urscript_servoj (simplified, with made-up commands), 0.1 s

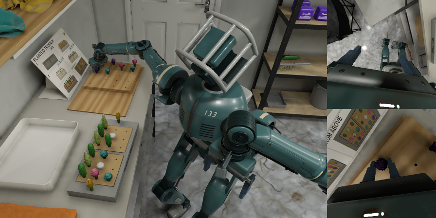R joints 82 115 -102 53 -90 51 -148, 43 -890 62, 0 -48 -88, -100 1 0, 32. L joints 139 59 -96 111 -52 113 -121, 320 260 352, 0 0 -100, 0 -100 0, 110. Torso joints 363. Base. Camera 727 416 960, -54 -53 -66, -71 70 2
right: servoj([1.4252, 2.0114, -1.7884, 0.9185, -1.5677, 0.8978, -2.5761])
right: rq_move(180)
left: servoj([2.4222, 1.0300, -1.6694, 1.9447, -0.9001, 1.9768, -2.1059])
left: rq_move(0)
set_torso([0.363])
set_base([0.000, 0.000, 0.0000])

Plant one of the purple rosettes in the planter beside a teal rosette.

right: servoj([1.4223, 2.0122, -1.7838, 0.9194, -1.5687, 0.9003, -2.5763])
right: rq_move(255)
